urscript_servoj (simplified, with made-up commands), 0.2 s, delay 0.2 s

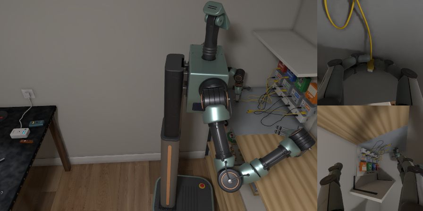R joints 11 40 121 85 -80 -127, 476 -177 286, 30 76 -58, -93 36 0, 126, tips 0 -75 146, 12 74 147, -12 74 147. L joints -24 58 107 43 -69 93, 367 485 7, 16 12 -98, -24 -96 -16, 8, tips 0 15 129, 12 -7 131, -12 -12 131. Torso joints 799. Base. Camera -70 -1085 1096, -9 79 -60, 99 11 0
right: servoj([0.1885, 0.7051, 2.1196, 1.4915, -1.4028, -2.2155])
right: rq_move(0)
right: set_thumb([0.000, -0.075, 0.146])
right: set_index([0.012, 0.074, 0.147])
right: set_middle([-0.012, 0.074, 0.147])
left: servoj([-0.4115, 1.0132, 1.8644, 0.7572, -1.2013, 1.6233])
left: rq_move(239)
left: set_thumb([0.000, 0.015, 0.129])
left: set_index([0.012, -0.007, 0.131])
left: set_middle([-0.012, -0.012, 0.131])
set_torso([0.799])
set_base([0.000, 0.000, 0.0000])

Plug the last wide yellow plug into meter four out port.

right: servoj([0.1901, 0.7018, 2.1192, 1.4891, -1.4058, -2.2149])
left: servoj([-0.1940, 0.8826, 1.6837, 0.8548, -1.4790, 1.4151])
left: rq_move(246)
left: set_thumb([0.000, 0.013, 0.128])
left: set_index([0.012, -0.006, 0.130])
left: set_middle([-0.012, -0.010, 0.130])
